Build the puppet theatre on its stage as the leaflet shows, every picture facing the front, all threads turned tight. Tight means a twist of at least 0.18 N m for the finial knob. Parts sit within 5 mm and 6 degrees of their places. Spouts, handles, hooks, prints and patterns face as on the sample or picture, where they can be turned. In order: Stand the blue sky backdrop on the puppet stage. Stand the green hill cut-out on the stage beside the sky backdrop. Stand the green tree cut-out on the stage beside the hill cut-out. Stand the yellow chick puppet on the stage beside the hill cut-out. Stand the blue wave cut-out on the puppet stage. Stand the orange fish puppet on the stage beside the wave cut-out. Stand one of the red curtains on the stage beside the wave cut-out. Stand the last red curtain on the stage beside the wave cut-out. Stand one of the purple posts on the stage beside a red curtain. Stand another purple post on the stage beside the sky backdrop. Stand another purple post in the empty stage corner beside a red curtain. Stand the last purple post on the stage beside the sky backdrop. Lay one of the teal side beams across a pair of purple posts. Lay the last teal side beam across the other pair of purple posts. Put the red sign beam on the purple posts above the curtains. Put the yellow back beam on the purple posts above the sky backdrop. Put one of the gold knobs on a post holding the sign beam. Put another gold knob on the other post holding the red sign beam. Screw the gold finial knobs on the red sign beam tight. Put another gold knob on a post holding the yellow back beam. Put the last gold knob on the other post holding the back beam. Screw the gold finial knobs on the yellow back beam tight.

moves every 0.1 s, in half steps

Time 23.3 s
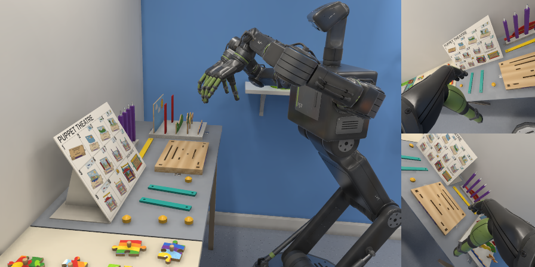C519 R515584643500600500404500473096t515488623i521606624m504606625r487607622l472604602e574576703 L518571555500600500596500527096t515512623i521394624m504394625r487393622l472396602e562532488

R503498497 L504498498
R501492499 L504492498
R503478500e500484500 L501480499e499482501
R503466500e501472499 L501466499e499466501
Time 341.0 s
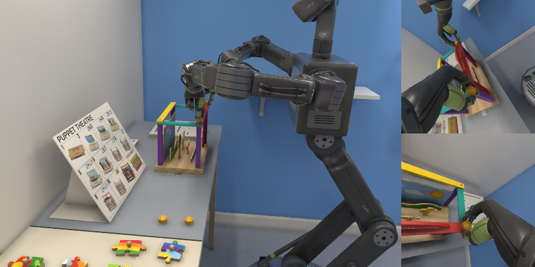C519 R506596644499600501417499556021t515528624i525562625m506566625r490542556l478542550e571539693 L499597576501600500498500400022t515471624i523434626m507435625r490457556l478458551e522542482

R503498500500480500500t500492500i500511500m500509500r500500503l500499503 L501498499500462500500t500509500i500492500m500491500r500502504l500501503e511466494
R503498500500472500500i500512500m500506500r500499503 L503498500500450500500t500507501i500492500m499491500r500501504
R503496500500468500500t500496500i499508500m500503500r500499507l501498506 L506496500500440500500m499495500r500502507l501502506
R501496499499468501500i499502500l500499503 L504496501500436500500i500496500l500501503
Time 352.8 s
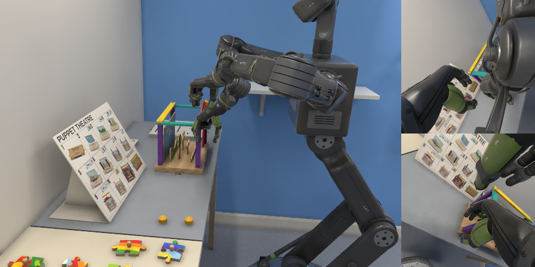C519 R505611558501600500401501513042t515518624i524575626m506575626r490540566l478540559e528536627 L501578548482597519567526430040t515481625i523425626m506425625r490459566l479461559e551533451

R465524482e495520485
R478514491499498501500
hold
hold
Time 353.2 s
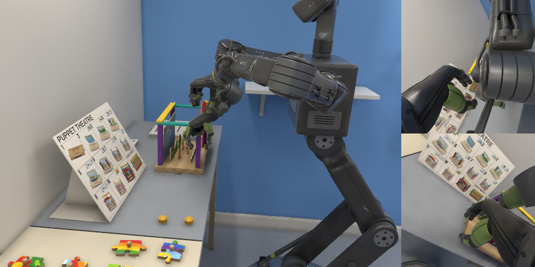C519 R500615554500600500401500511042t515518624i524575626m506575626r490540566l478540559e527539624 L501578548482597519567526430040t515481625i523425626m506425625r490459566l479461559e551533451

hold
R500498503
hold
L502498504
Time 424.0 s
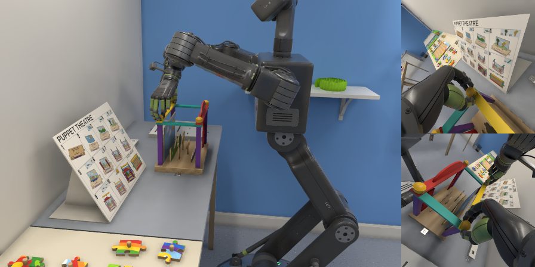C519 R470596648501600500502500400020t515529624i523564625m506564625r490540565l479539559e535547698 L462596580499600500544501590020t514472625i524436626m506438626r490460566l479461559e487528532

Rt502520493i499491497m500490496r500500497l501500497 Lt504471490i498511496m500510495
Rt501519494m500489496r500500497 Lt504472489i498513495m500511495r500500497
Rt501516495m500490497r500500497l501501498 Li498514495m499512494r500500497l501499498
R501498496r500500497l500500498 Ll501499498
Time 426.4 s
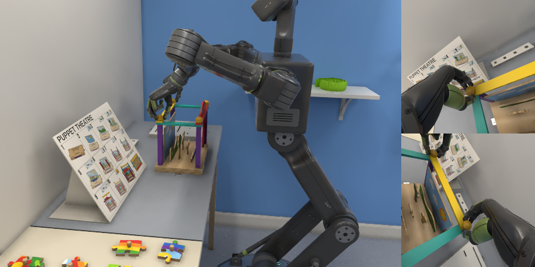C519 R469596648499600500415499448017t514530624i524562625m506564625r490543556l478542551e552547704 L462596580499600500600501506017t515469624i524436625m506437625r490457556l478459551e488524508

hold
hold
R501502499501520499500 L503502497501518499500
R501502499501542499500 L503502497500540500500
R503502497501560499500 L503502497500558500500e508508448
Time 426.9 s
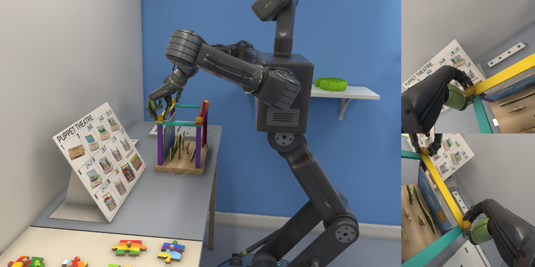C519 R469596648500600500408500461017t514530624i524562625m506564625r490543556l478542551e552546704 L462596580499600501600501491017t515469624i524436625m506437625r490457556l478459551e489525504

R503504497500572500500e478486491 L503504497500570497500
R501504499500580500500 L503504497500580497500
R501502499501582499500 L503502497500582500500
R501502499501576499500e442474472 L503502497500574500500
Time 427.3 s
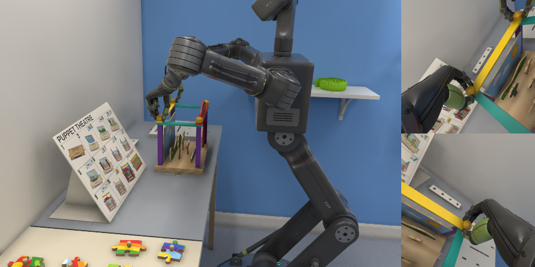C519 R469596648500600500402500518017t514531624i524562625m506564625r490543556l478542551e545543701 L462597580500600500578500438017t515469624i524435625m506437625r490457556l478459551e491529491

R503502500500566500500 L503502497501564499500e507518471
R504502501501542501500 L503502497501538499500
L503502497501514499500
L504502498
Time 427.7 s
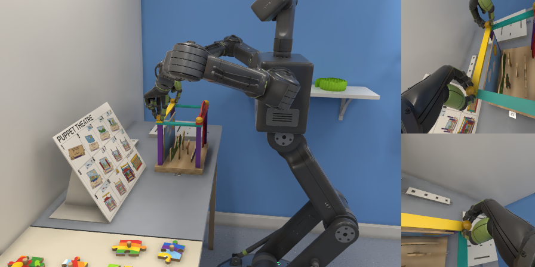C519 R469596647498600500412498548017t514531624i524562625m506564625r490543556l478542551e538540698 L462597580500600501556501417017t516468624i524435625m506437625r490457556l478459551e492531486

hold
R503502500500502497500i498489496 L504502498499500499500
R504502498500510497500 L504502498499514499500
R504502498501520499500 L503502497499530499500
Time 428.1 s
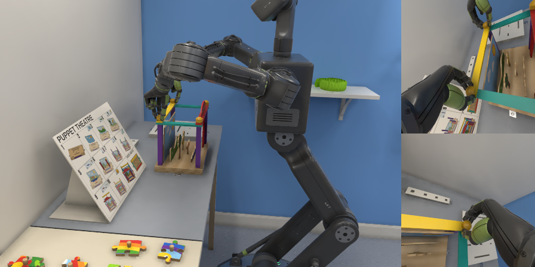C519 R469596647499600500414499550017t514531624i524562625m506564625r490543556l478542551e537539697 L462597580500600501551501414017t516468624i524435625m506437625r490457556l478459551e492532486

R503502500501532499500 L503502497500548497500
R503502500501540499500 L503502497500562497500
R504502498500540500500 L503502497500562500500
R506502500500534500500 L504502498500554500500
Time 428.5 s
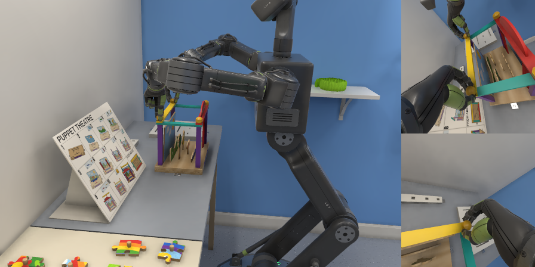C519 R469596647499600500430499571017t513531624i524562625m506564625r490543556l478542551e530538693 L462597580500600501513501401017t517468624i524435625m506437625r490457556l478459551e490541486

R506502500501520499500 L504502498500534497500t500475491
R506502500501508499500
hold
hold
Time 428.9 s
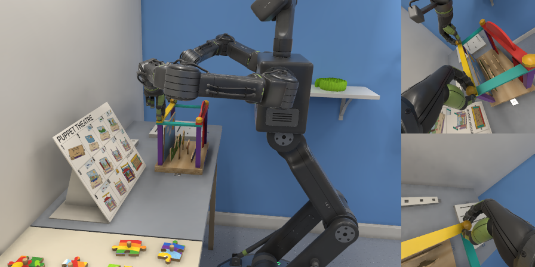C519 R469596647498600501436499577017t513531624i524562625m506564625r490543556l478542551e528538691 L462597580501600501498501400017t517468624i524435625m506438625r490457556l478459551e489544487

R504502501500544497500 L504502498497530500500t498475491e490512520
R504502498500580497500t506524491e441476446 L504502498497556500500
R504502498501558499500 L503502500500542497500
L504502498t498477491
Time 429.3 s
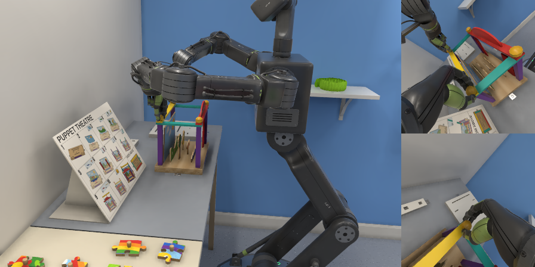C519 R468596647499600501468499595017t513531624i524562625m506564625r490543556l478542551e521534684 L461597580501600500472500404017t517468625i524435626m506438625r490457556l478459551e487547491

hold
Lt496477491m500509496
R506502500499506499500e495494493 L504502498499502499500
R504502498499532499500e483472471
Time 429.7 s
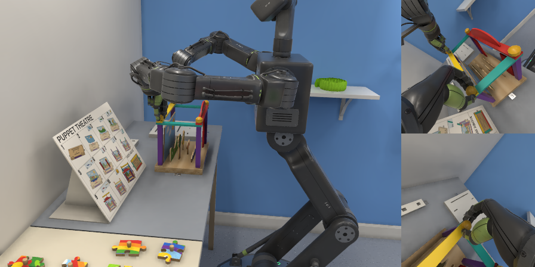C519 R469596648499600500471499596017t514531624i524562625m506564625r490543556l478542551e521534684 L461597580501600500471500404017t517468624i524435625m506438625r490457556l478459551e486547492

R504502498500554497500e472462454
R504502498501542499500
Lt496475490
hold
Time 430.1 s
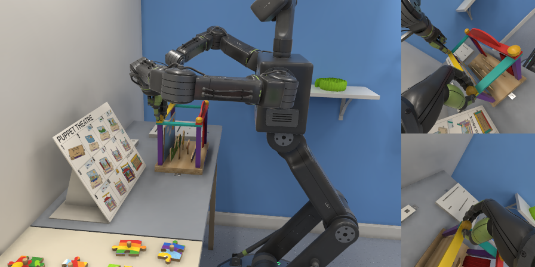C519 R468596648499600501497499600017t513531624i524561625m506564625r490543556l478542551e517529678 L461597580501600500471500404017t517468624i524435625m506438625r490457556l478459551e486548492

hold
R507500498499498499500t503512496i499495498m500493497 L504500498500496500500t498487496i499508498m500505498
R507500498499494499500t500501500i500499500m500499500 L504498498500492500500t501500500i500501500m500501500
R507500498500490500500t500498500i500502500m500502500 L504498498499490499500t500502500i500498500m500498500
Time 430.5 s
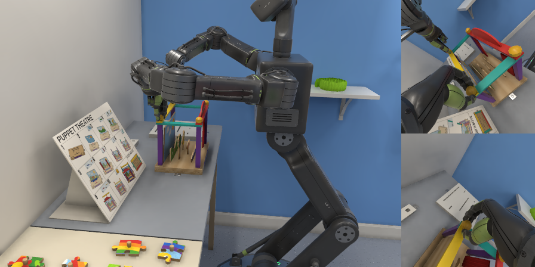C519 R468596648499600500495500600019t513530624i524562625m506565625r490543556l478542551e518529679 L461597580500600501474501404019t517469625i525435626m506437625r490457556l478459551e487547491

R507500498500484500500t500496500i500504500m500504500e506494502 L504500498499488499500t500504500i500496500m500496500
R504498498501472499500t500492500i500509500m500508500r500499502l500499501 L504500498500476500500t499510500i500491500m500490500r500501502l500501501
R504498498501458499500t501491500i499510500r500497503l501497503 L504498498500462500500t498509500i499491500m500489500r500502506l501502505
R504498498500440500500t502492500i500506500m500504500r500498506l501498505 L504496498500446500500t499506500i499492500m500494500r500501504l501502505e514460481
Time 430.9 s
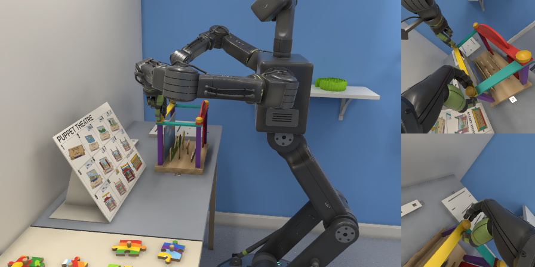C519 R469596647500600501473499596034t514523624i524571625m506572625r490541558l478540552e521528681 L462597580501600500492500400036t516478625i524427626m506428625r490458558l478460552e488545488

R503496500500426500500t502496501r500499504 L503496500500434500500r500503504l501502504
R503496500500424500500l500500502 L504496501500430500500t499500500i500500499r500501505l500500504
R503498500500426500500t500501501r500500502l500500502e557518547 L504496501500432500500i500503500
R501496499499424501500t500502500r500500502 L501496501500432500500i500504500r500499503l500500503
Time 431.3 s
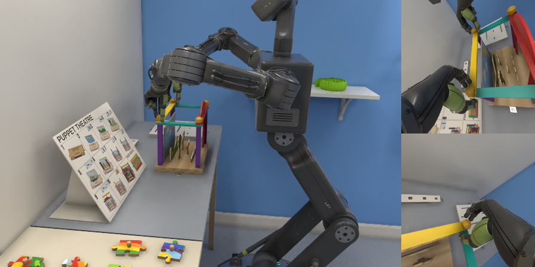C519 R469596647500600501426499567039t515519625i524573625m506573625r490540562l478539556e532530692 L462596580501600500541500409039t515480625i524425625m506427625r490460564l478461558e492532486

R501496499499424501500i500500501r500500502e567526545 L501498501500432500500r500500502
R503498500500430500500r500500502l501500502 L503498500500436500500
R503498500500434500500r500500502 L501496499501440501500
R501498499500452500500r500500502l500500502 L501496499501456501500
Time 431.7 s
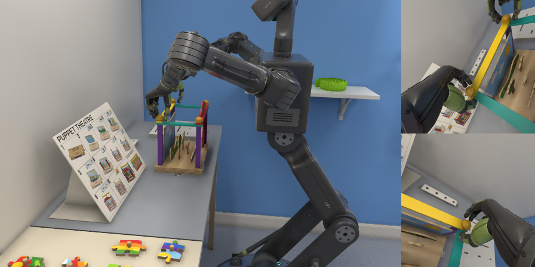C519 R469596648500600500402500519038t515521624i524573626m506573625r490540565l479539559e545536700 L462596580500600500579500439038t515480625i523427625m506427625r490460566l479461560e493525492

Rl500500501
L500498497501496499500
L501500496
Rt500501500i500497500m500499500 Lt500498500i500501500m500501500
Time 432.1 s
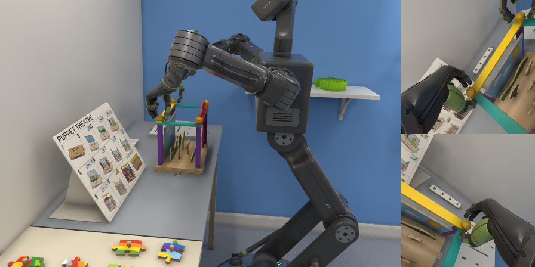C519 R469596648500600500401500510037t515521624i524573626m506573625r490540566l479539559e547537701 L462596580500600501584500446038t515480625i523427625m506427625r490460566l479461560e492524493

R501496499501498501500t500512500i500487500m500488500 L504498498500498500500t500487500i500512500m500512500
R501496499500494500500 L503500500500494500500
R501496499500494500500t500510500i500492500m500492500 L503500500500494500500t500495500i500505500m500508500
R501498499500496500500t500500499i499497499m500498499 L503500497t501492497i499503498m500502498r500500499l500499499
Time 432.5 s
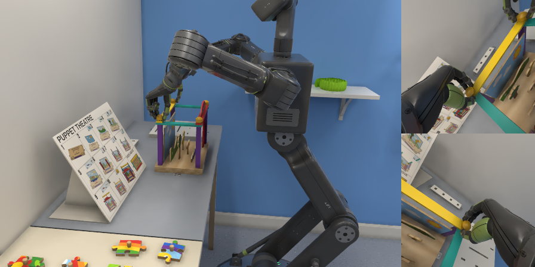C519 R469596648500600500400500507020t515529625i524562626m506565626r490540566l479539559e547538701 L462596580500600501586500448021t515472625i524436626m506436626r490460566l479461560e492524494

R503498497t500510497i499493498m500494497r500500499l500500499 Lt502481493i499507497m500506496r500500497l501499498
Rt501520493i498489496m500490495r500500497l501500497 Lt503473490i498512496m500511495l501499497
Rt502525491i498487495m499487494 Lt503475491r500500497
R501498499500512500500t501518494i498491497m499490496r500500497l501501497e491490495 L501498499500512500500i498512496m499512495r500500497l500500498
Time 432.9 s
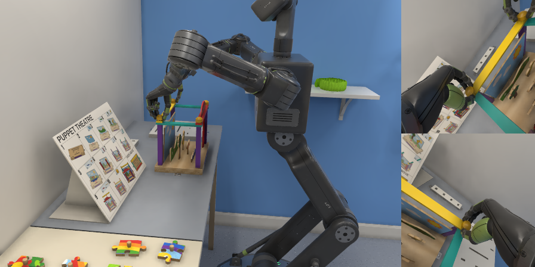C519 R469596648500600500400500506017t515530624i524561625m506564625r490540563l479539557e548538701 L462596580501600501586500448018t515469624i523437625m506435625r491460563l479460557e492524494

R501498499500532500500r500500497l501501497 L500500497500532500500t502476491r500500497l500500498
R501500499500548500500t502519494m500490496 L501500496500548500500r500500497l500500498
R501502499500558500500t504521492i498490496m500488495r500500497l500500498 L501502496500556500500
R501500501501546501500t506524491i498489496m500486494l500500498e460478476 L501502499501544501500t498476491i499514496m501510496r500500497l500499498e502514483
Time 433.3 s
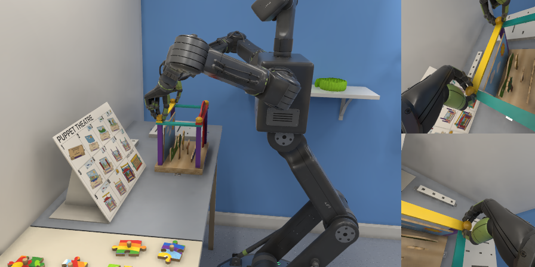C519 R469596647499600500407500538017t511531624i524560625m506565625r490540560l479540554e541534697 L462597580501600500565500424017t520468624i523436625m505437624r491460560l479460554e493528489

R501500501503522500500t508525491m500485494r500501497l500500498 L503502500501522501500
Rt510525491m499485494l500501498 Lt494476491r499499498l500499498
hold
Rt511525491r499501499
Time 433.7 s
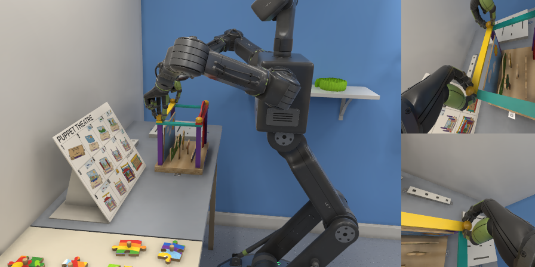C519 R469596647499600501411499546016t511531623i524559625m506565625r490541557l479541552e538532696 L462597580500600501558501418017t520469624i524436625m506437624r490460557l478459552e493528488

R503500503500512500500 L504502498497508500500t494476491i498513496r500499499l500499499
R503500503500532500500r500501499l500501499 L504502498497520500500
R501500501500532500500 L504502498500518500500
L504502498500510500500t494476490r500498499l500500499
